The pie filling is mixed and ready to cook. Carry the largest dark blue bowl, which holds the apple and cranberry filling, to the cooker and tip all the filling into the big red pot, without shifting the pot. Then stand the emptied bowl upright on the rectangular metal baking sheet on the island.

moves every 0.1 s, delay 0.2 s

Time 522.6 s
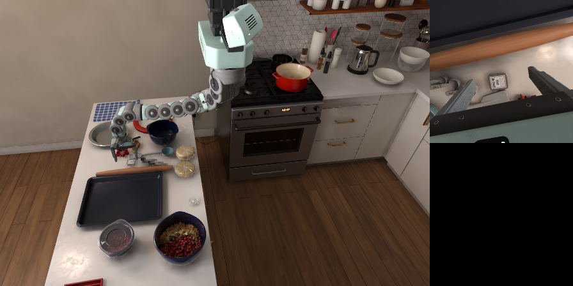C542 R367821571500600500401500485110e420732570

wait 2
R501499500498499500500
R502498501496498500500
R504497503493496500500e503496518
R505495502490495501500e506494525
R506493504488494502500e508493531
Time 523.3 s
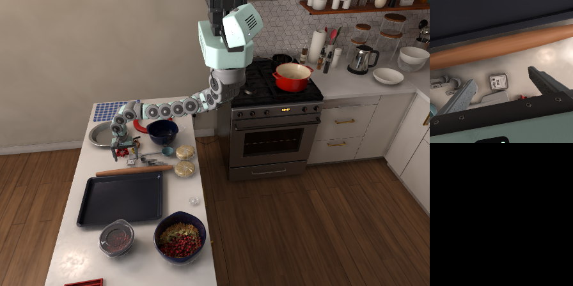C542 R367820571500600496402499483110e420732572

R506489504485492503500e511493535
R506485507484492505500e512493540
R506481507482492507500e516493543
R507477508481492508500e520493543
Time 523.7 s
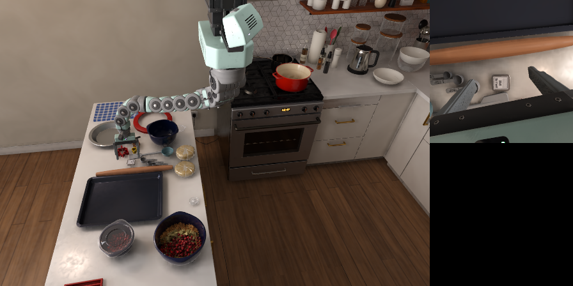C542 R370816573498597475404491472110e425729588

R507473510481493510500e523493544
R507469513482494512500e526493543
R507467515483495514500e529493542
R506466516484496515500e530494539
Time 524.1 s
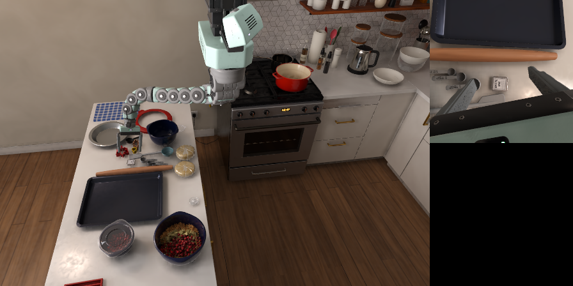C542 R373807576490588454409473468110e431726601

R506466516486497515500e528496534
R505466517488498515500e527496530
R505469517490499514500e525497526
R504474517491500512500e522499522
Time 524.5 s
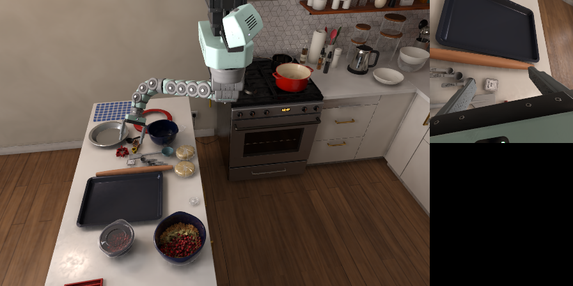C542 R375791583474572435421446472110e446722620

R503480513493500509500e517499516
R503486509496500506500e512501509
R502492504498500504500e508501504
Re503500502
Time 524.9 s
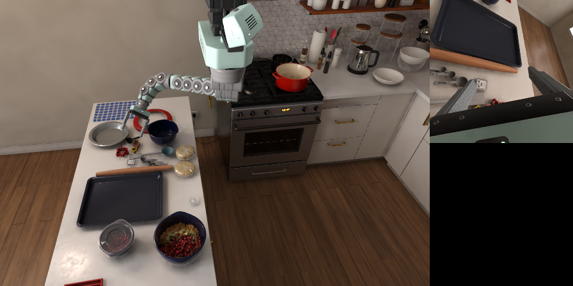C542 R376783589465562429428434477110e452721626

R500500500499500500500
hold
hold
hold
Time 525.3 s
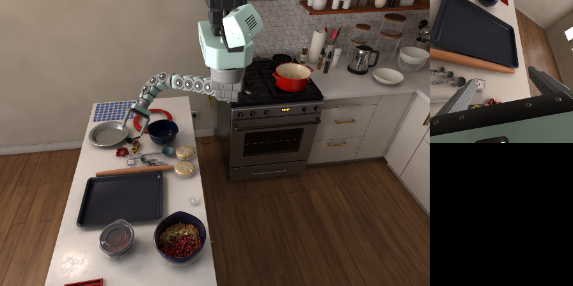C542 R377782590464560429430432478110e454721627

hold
R499500500
R498500499500501501500
R497501498499501501500
R496502497499501502500
R494501496499501502500
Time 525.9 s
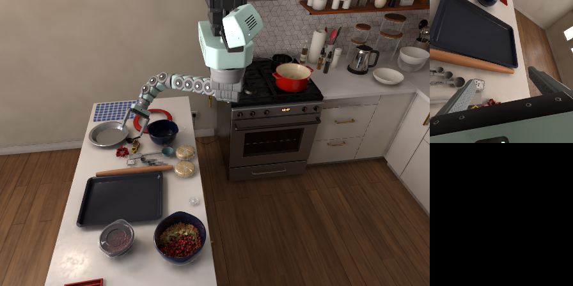C542 R376782589463559428430431479110e454722627

R493501496499502503500
R491501496498502503500
R490502494498503504500
R488502493498503504500
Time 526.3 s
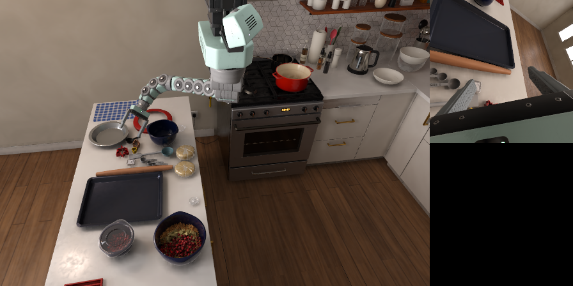C542 R374782588460557428432429482110e454723626

R488502493498504504500
R486501492497504505500
R486502492497504506500
R485502491497505506500
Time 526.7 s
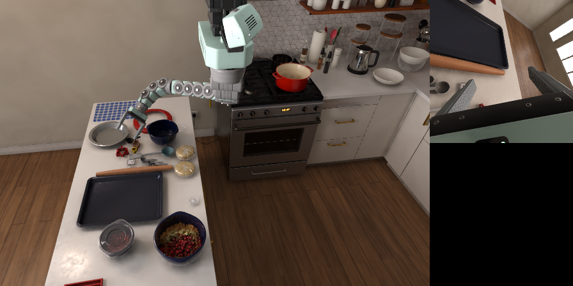C542 R369783585454552428436425487110e453728624

R484501491497505506500
R482501491497506506500
R480500490497506506500
R481500490496507506500
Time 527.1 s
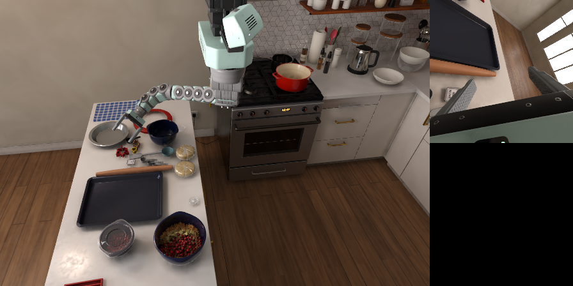C542 R361784580444543429442418495110e453735618

R480500490496508506500
R480500492496508506500
R479499490496508507500
R479499491496509507500
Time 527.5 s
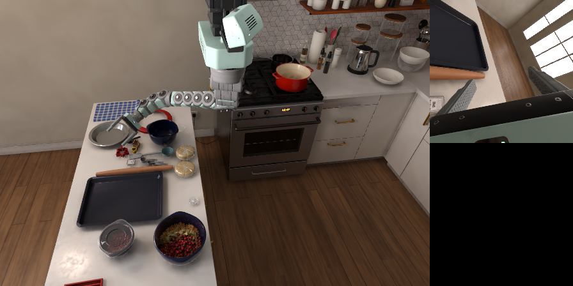C542 R354784576436536432448415504110e453740613

R478499491496510506500
R478499492496510505500
R478498492496511505500
R478498493495511505500
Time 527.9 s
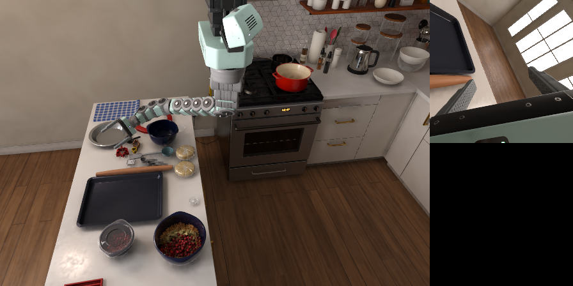C542 R344783571424524439458411517110e451749602

R479498493495511505500
R479499493495512504500
R479499494495513504500
R479499493495512503500e494510466
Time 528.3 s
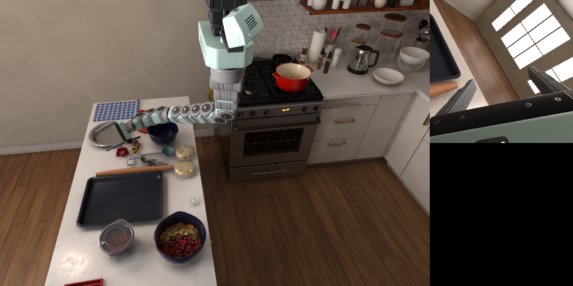C542 R337783569416516449466410527110e450753594

R480499493495512502500e493508466
R481500493495513502500e495506467
R482500492495513501500e493505466
R482501493495512500500
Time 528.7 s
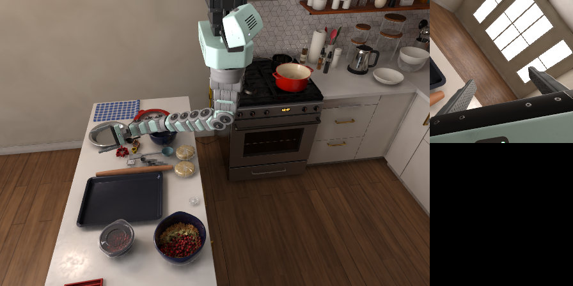C542 R329782566408509462475411539110e448757581

R483501493495512499500
R484502493494512499500
R485502490494512498500e490498463
R486502491494512497500e489495460
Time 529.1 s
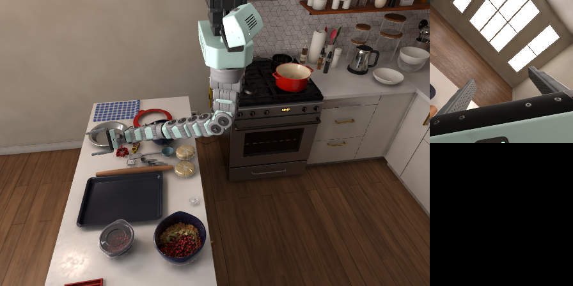C542 R322783562403507478482415549110e445759568

R488503489494511496500
R489503489493511496500
R490503485493510495500
R492503484493509494500
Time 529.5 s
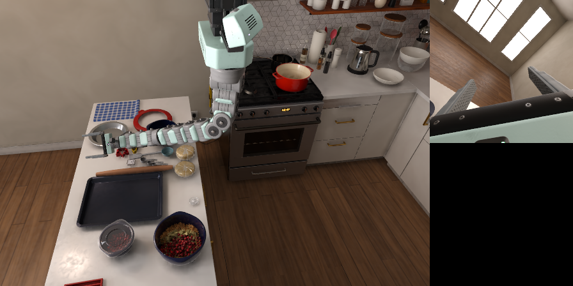C542 R317784558401510492487421559110e441758554

R493503485494509494500
R493502483493508494500
R493502481493508493500
R495501481494507493500
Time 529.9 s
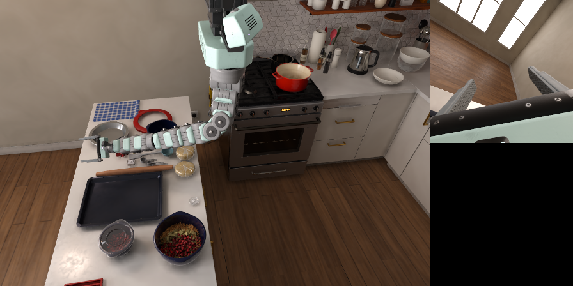C542 R313785551402517503490428568110e438753541

R496501478493506493500
R497501479493505492500
R497499476493504492500
R498498476493504492500
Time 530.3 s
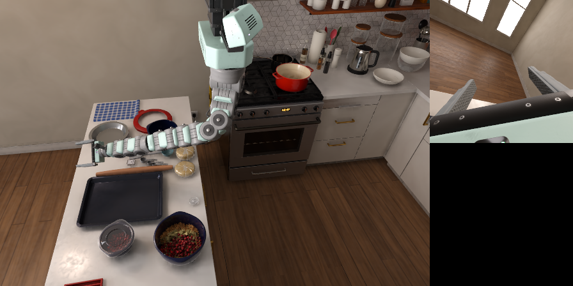C542 R311785541405529510489437577110e433744526

R498497474492503493500
R498496475493503492500
R499495475493502492500e490474482
R498492472493501493500e493477485
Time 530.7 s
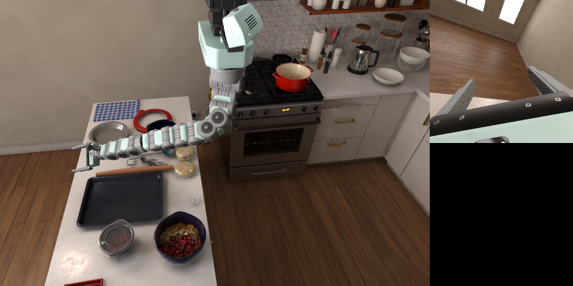C542 R311785532408538511487446583110e430737520

R501493475494500493500e494478487
R499490473493500494500e493476487
R500490473493499493500e492477489
R501490474493499494500e495478491
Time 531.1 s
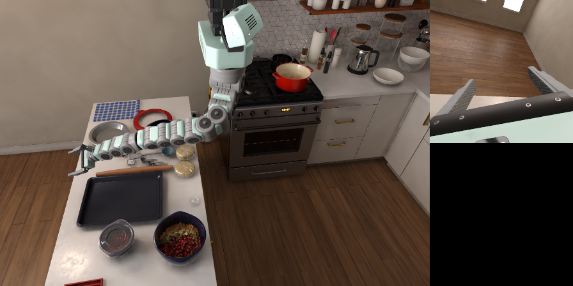C542 R311782521413548508483455588110e427727513

R501489475494499494500e494479491
R501489476494499494500e494480492
R501488477494498495500e495479493
R502488479495498496500
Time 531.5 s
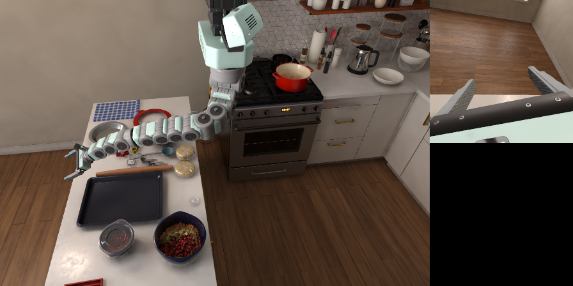C542 R311777511417556502479466591110e425718508

R501486479495498496500
R501488481495498496500
R502489483495498496500
R502489483496498497500e496480497
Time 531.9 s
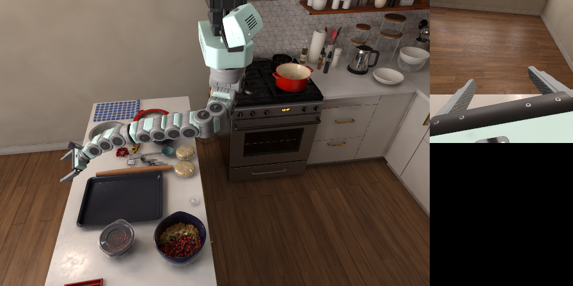C542 R312772502421561496475474593110e423710505

R502489484496498497500
R501489486496498497500
R502491489497498497500
R502492489498498498500
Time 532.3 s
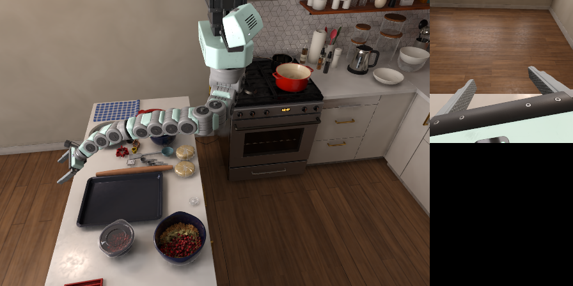C542 R313768495424564490471481594110e422703504

R501493490498498499500
R501494493498498499500
R500495495
R501497496499499499500
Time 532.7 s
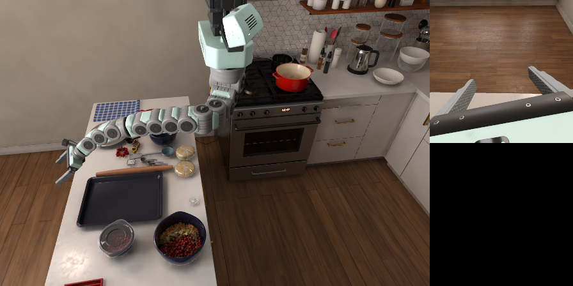C542 R314764491426565486468485594110e422700504

R501498497
R500499499
hold
hold
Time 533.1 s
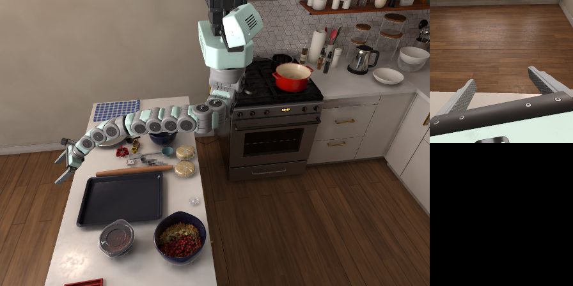C542 R314763489427566484467486593110e421698504

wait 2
R500500498
R500501495499500499500
R501501491
R501502487498499498500
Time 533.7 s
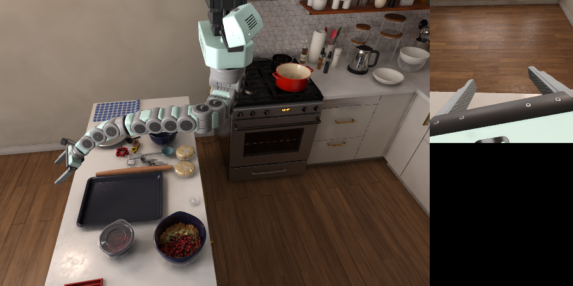C542 R314763489427566484467486593110e421698503

R502503482498499496500
R502504480497499495500
R504505476497499495500
R505506474497499494500
